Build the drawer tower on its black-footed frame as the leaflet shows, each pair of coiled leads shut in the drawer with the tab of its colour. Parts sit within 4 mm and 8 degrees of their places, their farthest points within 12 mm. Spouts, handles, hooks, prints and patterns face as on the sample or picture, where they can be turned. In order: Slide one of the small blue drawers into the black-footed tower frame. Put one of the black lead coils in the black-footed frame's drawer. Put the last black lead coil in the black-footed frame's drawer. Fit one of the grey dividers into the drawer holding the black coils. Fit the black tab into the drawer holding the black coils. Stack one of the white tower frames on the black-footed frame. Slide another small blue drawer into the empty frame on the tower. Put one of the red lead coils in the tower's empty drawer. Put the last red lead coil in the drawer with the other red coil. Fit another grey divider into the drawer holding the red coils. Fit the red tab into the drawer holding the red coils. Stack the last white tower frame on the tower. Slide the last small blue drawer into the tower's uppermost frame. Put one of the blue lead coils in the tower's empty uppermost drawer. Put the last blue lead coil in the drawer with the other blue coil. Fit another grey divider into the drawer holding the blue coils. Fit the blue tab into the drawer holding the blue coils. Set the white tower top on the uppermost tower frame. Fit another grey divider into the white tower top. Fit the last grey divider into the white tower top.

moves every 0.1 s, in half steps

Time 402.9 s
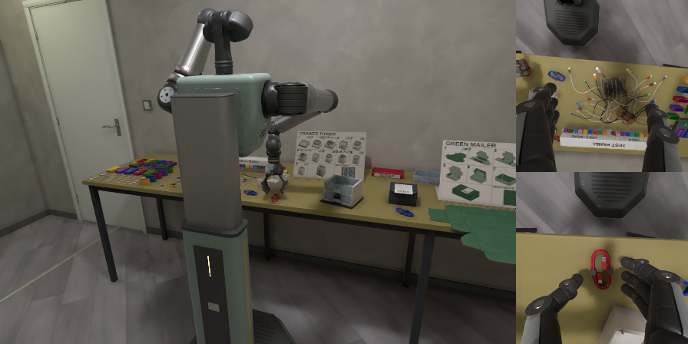C519 R516651617501600500403501526057t500462645i523536647m500537646r477536646e572541591 L426582646500600500407500537126t500576645i523426647m500426647r477426647e453457594

R507536509502498501500
R502532505
R500524500
R499512497
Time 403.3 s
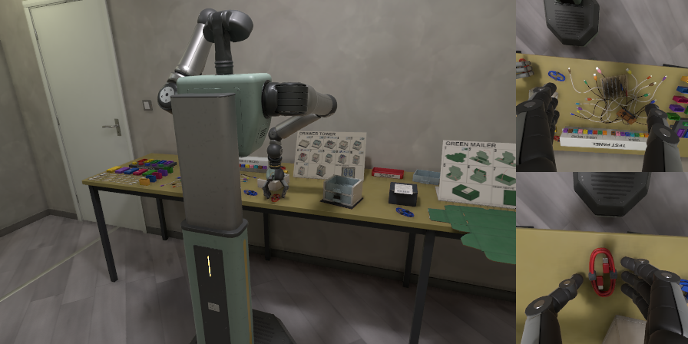C519 R517659618500600500403500525057t500462645i523536647m500537646r477536646e571546591 L426582646500600500407500537126t500576645i523426647m500426647r477426647e453457594

hold
hold
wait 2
Rt500504500i500497500m500497500r500497500
Rt500507500i500493500m500493500r500493500
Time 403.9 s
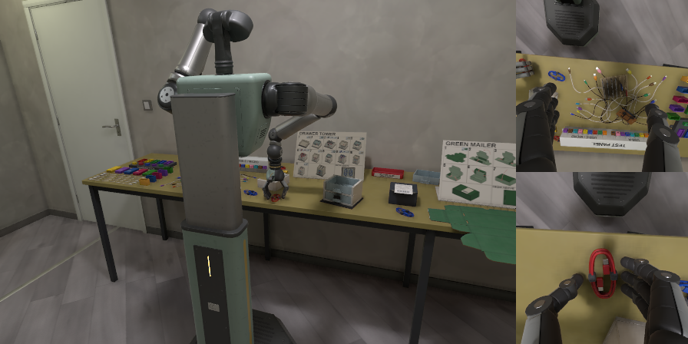C519 R517659618500600501403500525054t500463645i523535647m500535646r477535647e571546591 L426582646500600500407500537126t500576645i523426647m500426647r477426647e453457594

Rt500510500i500490500m500490500r500490500
Rt500505500i500495500m500495500r500495500
Rt500506500i500495500m500495500r500495500
Rt500505499i500498500m500497500r500498500
Rt500515495i500493498m500492498r500493498
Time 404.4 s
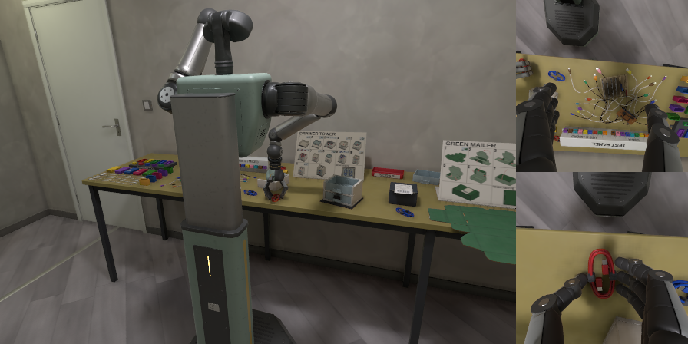C519 R517659618500600501403500525042t500470645i523527647m500530647r477528647e571546591 L426582646500600500407500537126t500576645i523426647m500426647r477426647e453457594

Rt500523492i500489497m500487497r500489497
R501490498t500521493i500490497m500488497r500490497
R501474498t500519494m500488497r500490498
R514456497500502500500i500491498
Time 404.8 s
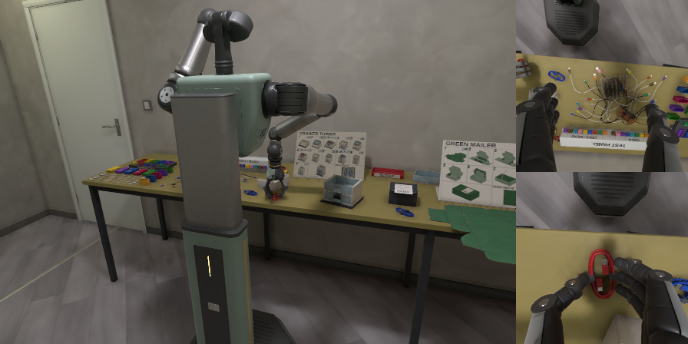C519 R517657618500600501403500525040t500471645i523526646m500529647r477527646e572545591 L426582646500600500407500537126t500576645i523426647m500426647r477426647e453457594

R537442494500506500500t500518495r500491498e537454483
R559436488500510500500t500517495i500492498
R576438484500512500500m500489498
R585446483499514502500
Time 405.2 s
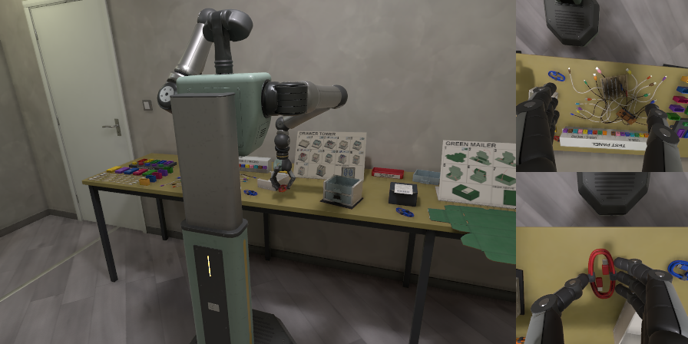C519 R528644616500600501405500531040t500471645i523526646m500529647r477527646e583535584 L425582646500600500407500537126t500576645i523426647m500426647r477426647e453457594

R589448484497514501500
R589450484498514499500e557458441
R586452486501512498500
R587456484501512498500t500516495r500492498
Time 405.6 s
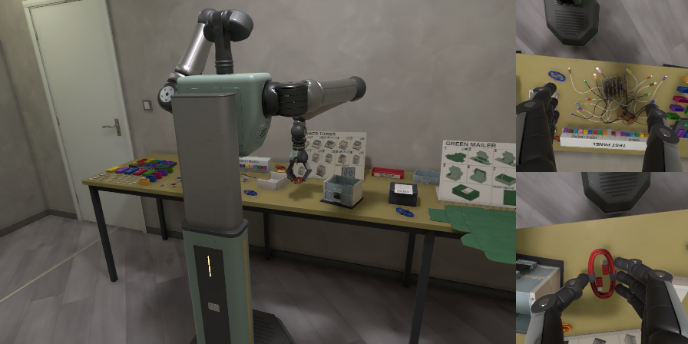C519 R547633613500600501409499541040t500471645i523526646m500529647r477527646e596527570 L426582646500600500407500537126t500576645i523426647m500426647r477426647e453457594

R589458483498514499500
R594466482498514499500
R596476483500514500500e534486434
R598488482500516500500e527490440
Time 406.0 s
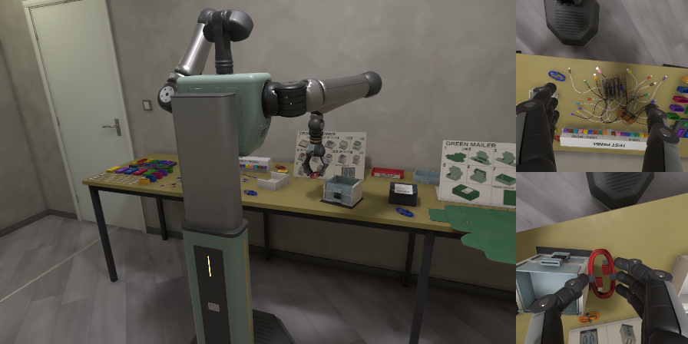C519 R568626609500600500413499550040t500471645i523526646m500529647r477527646e605522554 L426582646500600500407500537126t500576645i523426647m500426647r477426647e453457594

R596498483500514500500
R594508482499514497500
R589516483499512497500
R575516485500510500500
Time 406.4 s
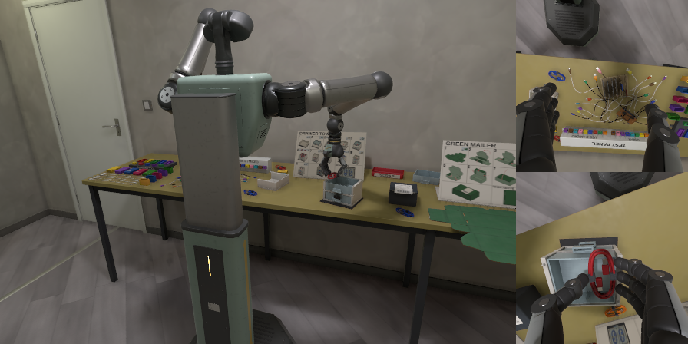C519 R589628606500600500419500559040t500471645i523526646m500529647r477527646e609523543 L426581646500600500407500537126t500576645i523426647m500426647r477426647e453457594

R554512490500508500500
R531506493
R510500497501502498500
R498498499
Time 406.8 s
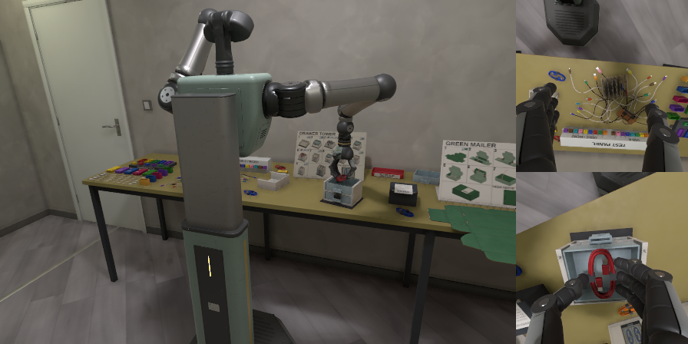C519 R597630604499600500421499562040t500471645i523526646m500529647r477527646e610525540 L426581646500600500407500537126t500576645i523426647m500426647r477426647e453457594

hold
hold
hold
hold
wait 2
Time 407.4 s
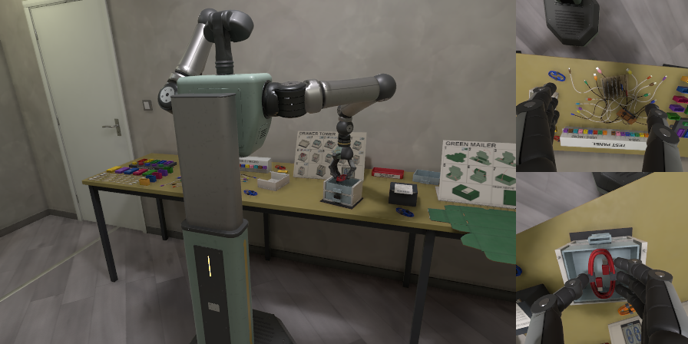C519 R597630604500600500422500562040t500471645i523526646m500529647r477527646e610525540 L426581646500600500407500537126t500576645i523426647m500426647r477426647e453457594

R494496500
hold
hold
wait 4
R504504506
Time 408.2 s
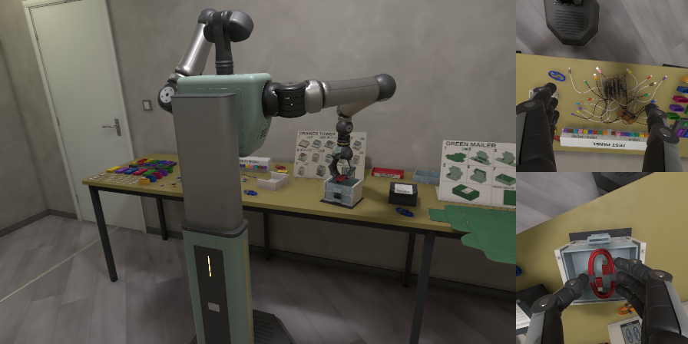C519 R596630604500600500421500562040t500471645i523526646m500529647r477527646e610525540 L426581646500600500407500537126t500576645i523426647m500426647r477426647e453457594

R509514515501500498500e491502527
R510530517
R507540514501500498500
R504542506
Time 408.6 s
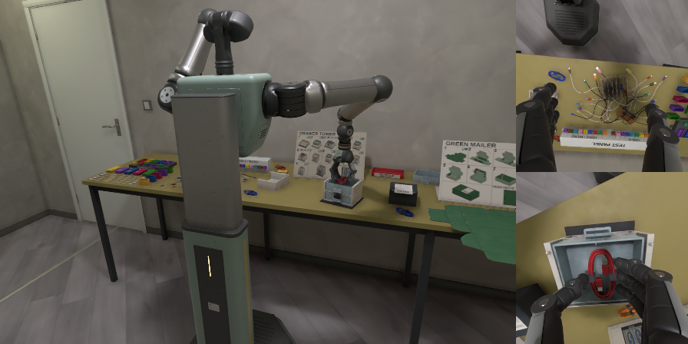C519 R599636608500600500421500562040t500471645i523526646m500529647r477527646e609527545 L426581646500600500407500537126t500576645i523426647m500426647r477426647e453457594

R500534500
R497526497
R496516498
R498506499
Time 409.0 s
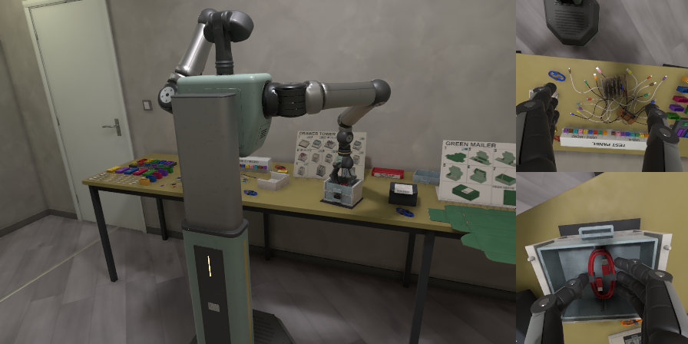C519 R599643608501600500422500562040t500471645i523526646m500529647r477527646e609530546 L426581646500600500407500537126t500576645i523426647m500426647r477426647e453457594

hold
hold
R496500498t500508498i500496499m500494498r500496499
Rt500499500i500499500m500499500r500499500
Ri500501500m500501500r500501500
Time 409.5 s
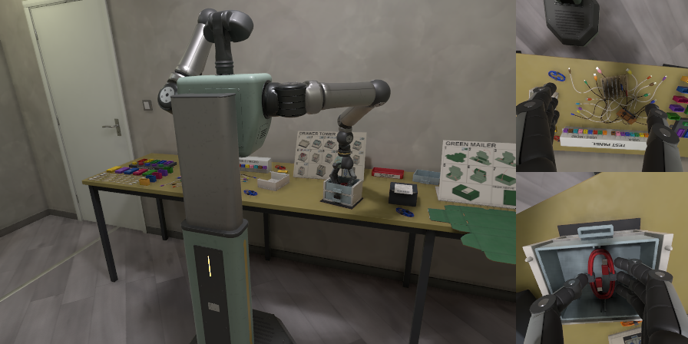C519 R599643608501600501422500562043t500469645i523527646m500530647r477528646e609530546 L426581646500600500407500537126t500576645i523426647m500426647r477426647e453457594

hold
Rt500500499i500502500m500502500r500502500
Rt500499500i500502500r500502500
Rt500497500i500503500m500504500r500504500
Rm500503500r500503500
Ri500503500m500502500
Rm500499500
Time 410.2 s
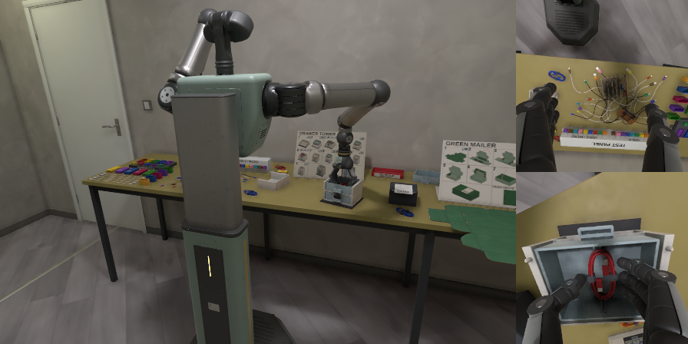C519 R599643608501600501422500562049t500467645i523531646m500533647r477532646e609530546 L426581646500600500407500537126t500576645i523426647m500426647r477426647e453457594

R498494499505500504500m500499500r500501500
R501492498510500513500
R502490496517500522500
R500490494521500528500
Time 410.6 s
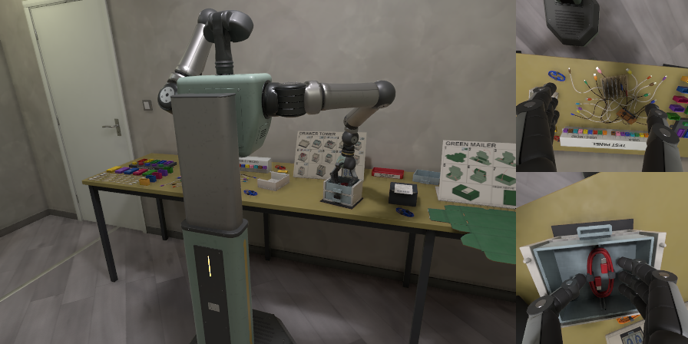C519 R599642608489599509422486561049t500466645i523532646m500533647r477532646e611531539 L426581646500600500407500537126t500576645i523426647m500426647r477426647e453457594

R500490496517500522500
R500492500509500510500
R497496501
hold
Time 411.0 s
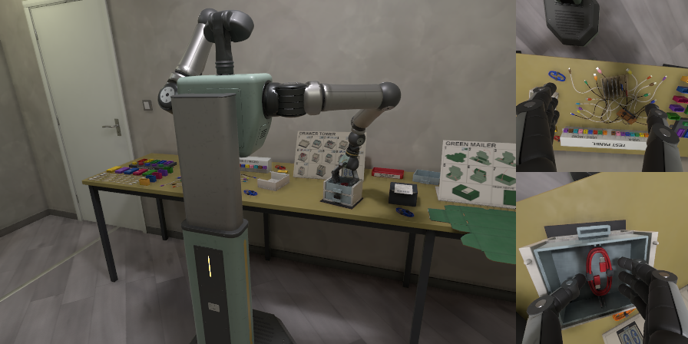C519 R599641608482597515424476560049t500466645i523532646m500533647r477532646e612532533 L426581646500600500407500537126t500576645i523426647m500426647r477426647e453457594

hold
R497496497508500508500t500503500i500497500m500497500r500497500
R497494497512500513500t500506500i500494500m500493500r500493500
R496496500509500510500t500510500i500490500m500490500r500490500
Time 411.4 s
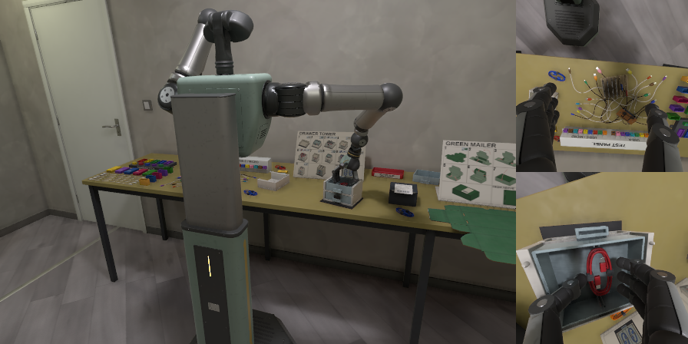C519 R599640608476595520425469559042t500469645i523528646m500529647r477528646e613533529 L426581646500600500407500537126t500576645i523426647m500426647r477426647e453457594

R491498507t500501500i500500501m500499500r500499500e499498508
R488500508t500502500i500499500m500499500r500499500e499496517
R488500508500500500500t500501500i500498500m500498500r500498500
R490502503t500504500i500495500m500495500r500495500
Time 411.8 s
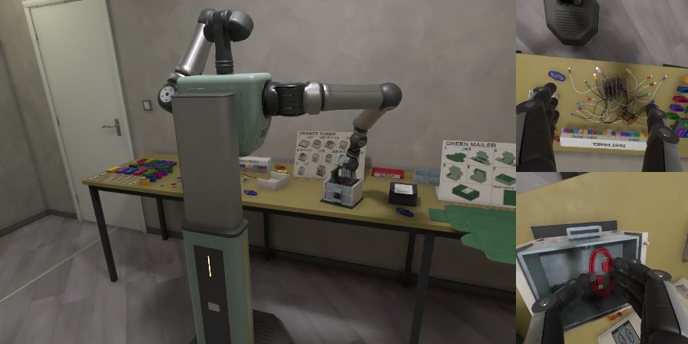C519 R597641610475595521425468558035t500473645i523525647m500525647r477525646e612532531 L426582646500600500407500537126t500576645i523426647m500426647r477426647e453457595

R496500500t500504500i500495500m500495500
Rt500504500m500496500r500497500
Rt500502500i500499500m500499500r500499500
R496498498t500502500i500499500m500499500r500499500
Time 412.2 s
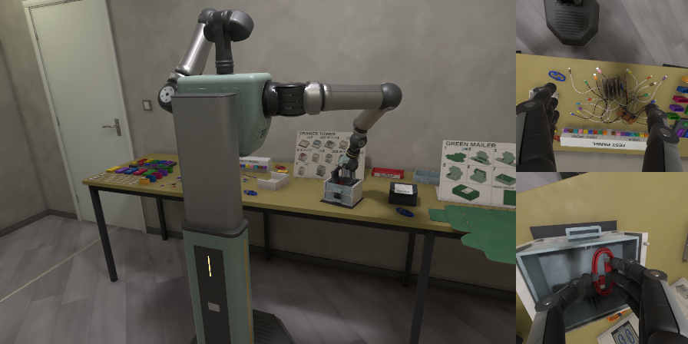C519 R597641610475595521426468558027t500476645i523521647m500521647r477521646e612532531 L426581646500600500407500537126t500576645i523426647m500426647r477426647e453457594

hold
Ri500499500m500499500
hold
Rt500501500i500499500m500499500r500499500
Rm500501500
R496496500m500501500
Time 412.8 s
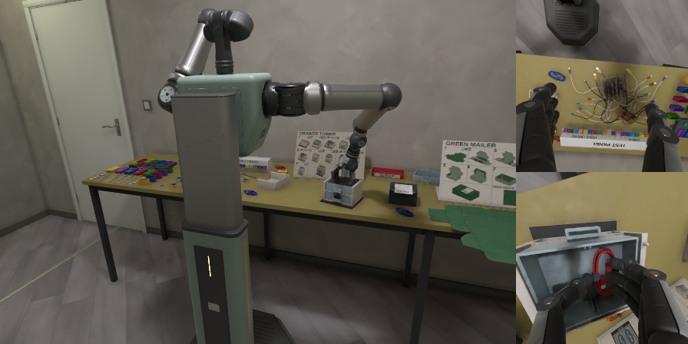C519 R597641610475595521425468558025t500478645i523520647m500520647r477520646e612532531 L426581646500600500407500537126t500576645i523426647m500426647r477426647e453457594

R492496503
R491496505i500501500
R493498501
R496498500m500499500
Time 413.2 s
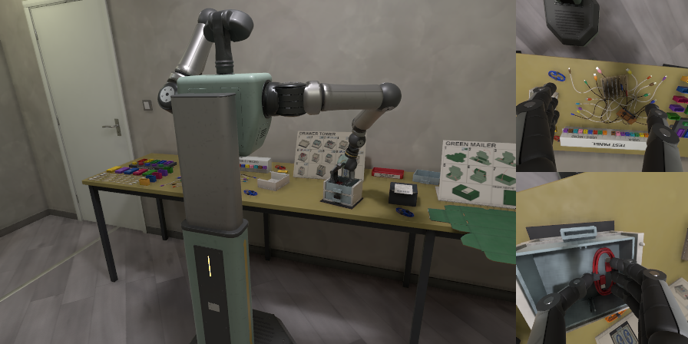C519 R596641611475595521425468558026t500478645i523521647m500521647r477520646e612532532 L426581646500600500407500537126t500576645i523426647m500426647r477426647e453457594

hold
R502490496498502495500
R505480493493502491500
R502470494487500484500
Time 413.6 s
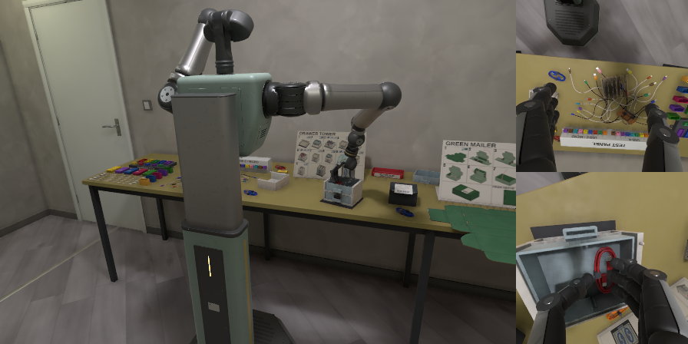C519 R597639610478596519425471560025t500478645i523521647m500520647r477520646e612531532 L426581646500600500407500537126t500576645i523426647m500426647r477426647e453457594

R496464498483500478500
R484462502479500476500
R475464503481500477500
R471470501484500481500
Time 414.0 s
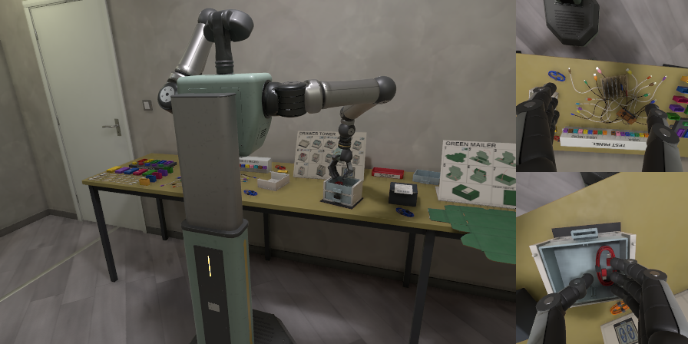C519 R595632610494600506422492562025t500478645i523521647m500520647r477520646e610526541 L426581646500600500407500537126t500576645i523426647m500426647r477426647e453457594

R477480499489500485500
R486490498
hold
hold
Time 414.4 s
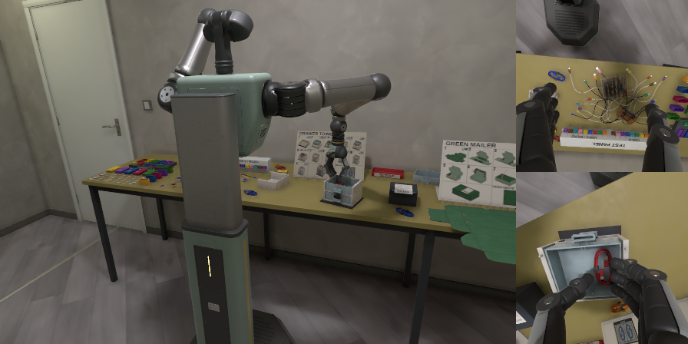C519 R592630610501600501422500562025t500478645i523521647m500520647r477520646e609525546 L426581646500600500407500537126t500576645i523426647m500426647r477426647e453457594

R498498499
hold
hold
R484496502500494500500t500496500i500504500m500504500r500504500
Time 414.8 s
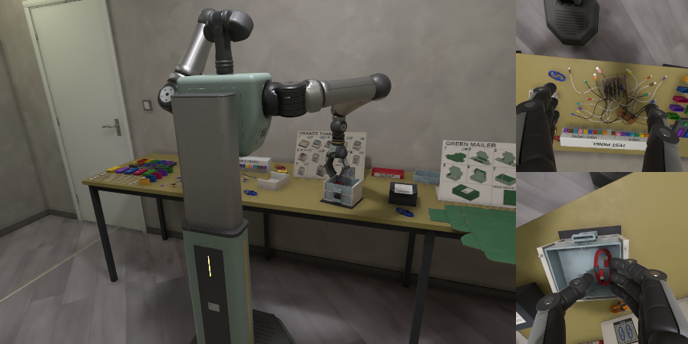C519 R592630610501600501422500562025t500478645i523521647m500520647r477520646e609525546 L426581646500600500407500537126t500576645i523426647m500426647r477426647e453457594

R466492503500488500500t500492500i500507500m500508500r500508500
R448490505500482500500t500489500i500510500m500511500r500511500e489488528
R435488506500476500500t500489500i500511500m500511500r500511500
R436488508500470500500
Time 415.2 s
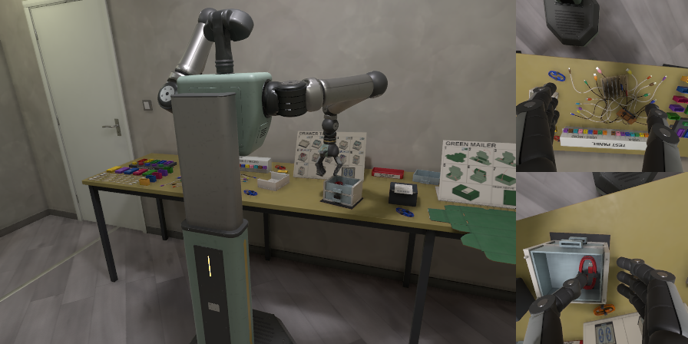C519 R580628612501600501413500549046t500467645i523532647m500532647r477532646e607523550 L426581646500600500407500537126t500576645i523426647m500426647r477426647e453457595

R446490506498468499500i500504500
R448490507499466502500
R441490506499464502500
R437488506500464500500
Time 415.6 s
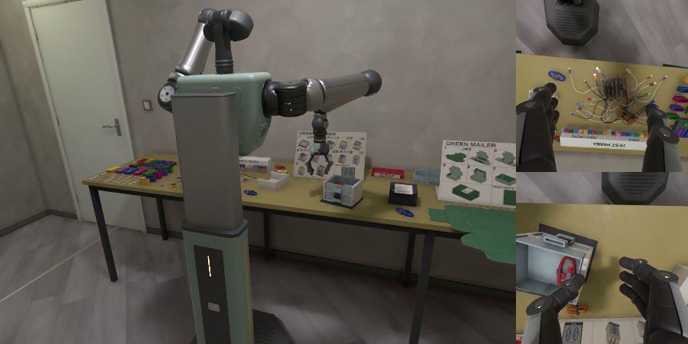C519 R569626613500600500403500525052t500465645i523534647m500534647r477534646e604521557 L426581646500600500407500537126t500576645i523426647m500426647r477426647e453457595

R432488507500464500500
R439490507500464500500e475488540
R446490506499466502500
R443488507499468502500
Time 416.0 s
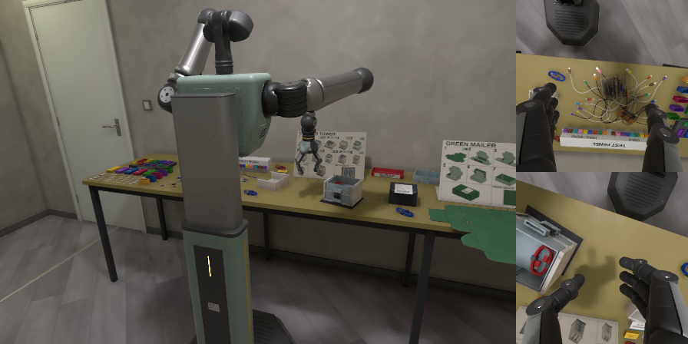C519 R556624615500600500400500499052t500465645i523534647m500534647r477534646e599519565 L426582646500600500407500537126t500576645i523426647m500426647r477426647e453457594

R439490507500472500500
R448492507500478500500
R462492504500486500500
R480496501
